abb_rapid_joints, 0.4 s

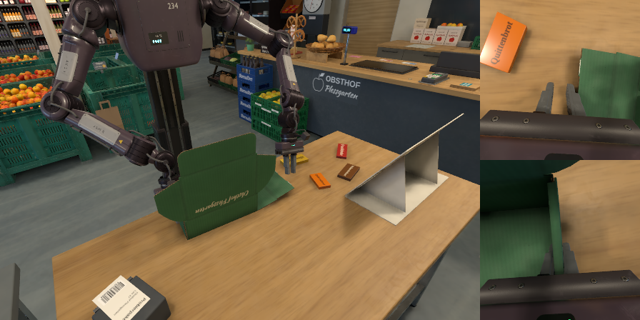R joints 21 35 -60 83 -27 -51 -93, 457 -157 808, 33 -2 -94, -3 -100 1, 9. L joints 31 59 -72 84 -29 -15 -85, 466 313 832, 34 -17 -93, -3 -98 17, 20. Torso joints 906. Base. Camera 1125 -273 1427, -75 40 -53, 50 86 -5
T_ROB_R: MoveAbsJ [20.8,34.6,-60.2,83.5,-27.4,-50.9,-92.6], vmax, fine, tool0;
T_ROB_R: g_MoveTo 9.0;
T_ROB_L: MoveAbsJ [31.2,59.0,-71.9,83.6,-28.7,-15.1,-85.3], vmax, fine, tool0;
T_ROB_L: g_MoveTo 20.5;
Set_torso [905.7];
Set_base [0.0,0.0,0.0];

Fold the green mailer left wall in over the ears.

T_ROB_R: MoveAbsJ [21.2,34.1,-61.7,83.0,-25.8,-52.4,-93.3], vmax, fine, tool0;
T_ROB_R: g_MoveTo 0.0;
T_ROB_L: MoveAbsJ [30.5,53.6,-72.9,77.6,-26.2,-14.6,-87.1], vmax, fine, tool0;
